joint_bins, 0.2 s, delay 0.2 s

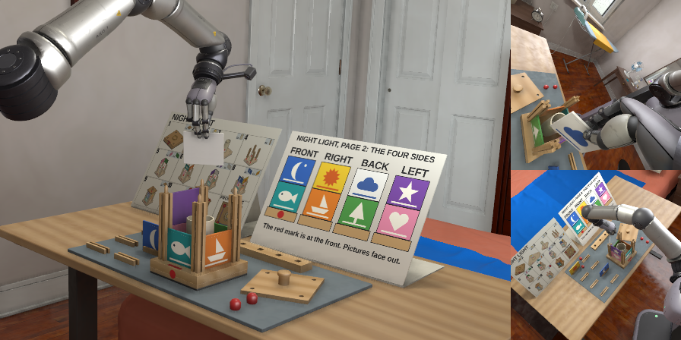R joints 133 18 -7 67 -17 -100 165, 452 -339 298, 0 0 -100, -100 -3 0, 0, tips 12 32 105, 20 43 106, 5 45 105, -8 35 48. Torso joints 823. Base. Camera -966 -888 526, 94 29 -20, 30 -95 4

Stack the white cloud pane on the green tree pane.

116 125 105 123 157 130 131 0 128 128 128 128 128 128 128 128 128 128 128 128 128 128 128 128
